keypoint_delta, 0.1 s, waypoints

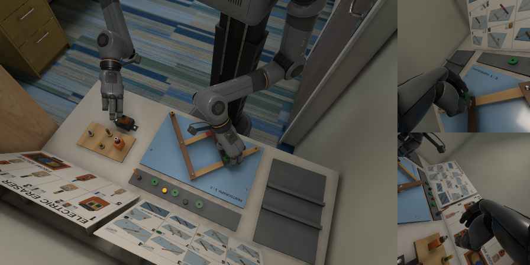R -260 707 452, -18 88 -44, 25 -39 -88, 30, tips 17 23 123, 26 70 124, 6 70 124, -13 40 67. L 118 798 330, 0 100 0, -70 0 72, 15, tips 17 -31 123, 25 -64 124, 6 -62 124, -13 -42 57. Base. Camera 1696, 2 88 47, 100 -3 0

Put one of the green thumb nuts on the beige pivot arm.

R500499500498502504501499497t500500500i500500500m500500500r500500499 L500501501509499490489499511t501484495i499507498m500508496r500501500 B500500500
